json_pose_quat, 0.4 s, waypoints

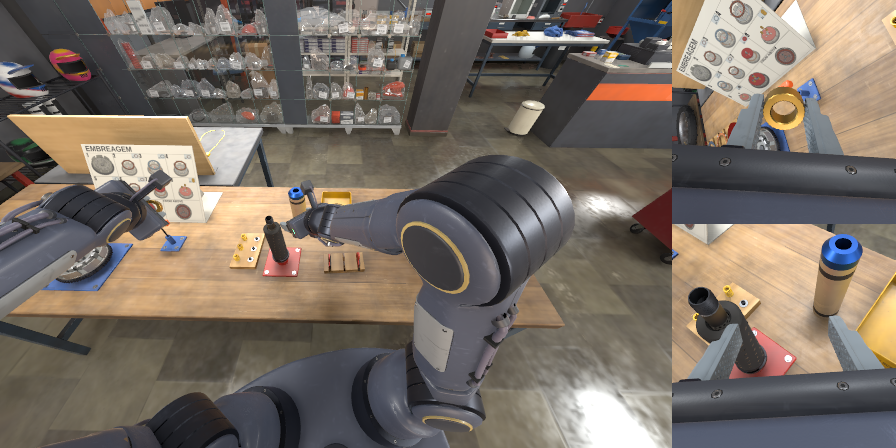R 511 -1 1013, 72 37 -59, 46 -89 0, 80. L 503 323 1131, 76 21 -61, -47 -47 -75, 36. Base. Head -12 49. Camera 48 -16 1498, 64 -14 -75, -21 -98 0
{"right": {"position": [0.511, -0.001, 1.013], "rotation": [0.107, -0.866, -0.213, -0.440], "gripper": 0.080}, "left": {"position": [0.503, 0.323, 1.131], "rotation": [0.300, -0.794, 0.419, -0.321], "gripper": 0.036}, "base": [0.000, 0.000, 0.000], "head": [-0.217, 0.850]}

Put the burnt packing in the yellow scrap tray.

{"right": {"position": [0.463, 0.047, 1.017], "rotation": [0.123, -0.857, -0.244, -0.436]}, "left": {"rotation": [0.300, -0.794, 0.419, -0.322], "gripper": 0.026}, "head": [-0.215, 0.849]}
